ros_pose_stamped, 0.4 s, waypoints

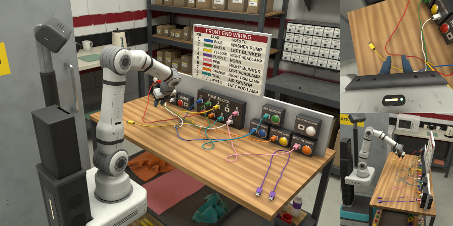R 494 179 125, 14 57 -81, 97 -23 0, 29. Base. Camera -522 -926 748, 64 65 -41, 71 -70 0
pose: {position: {x: 0.4943, y: 0.1789, z: 0.1249}, orientation: {x: -0.747, y: -0.588, z: -0.244, w: 0.191}}
gripper: {position: 0.0287}
base: {forward: 0.0000, left: 0.0000, turn_left: 0.000}

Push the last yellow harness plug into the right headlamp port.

pose: {position: {x: 0.4249, y: 0.2439, z: 0.0994}, orientation: {x: -0.597, y: -0.736, z: -0.198, w: 0.250}}
gripper: {position: 0.0477}
base: {forward: 0.0001, left: 0.0000, turn_left: 0.000}
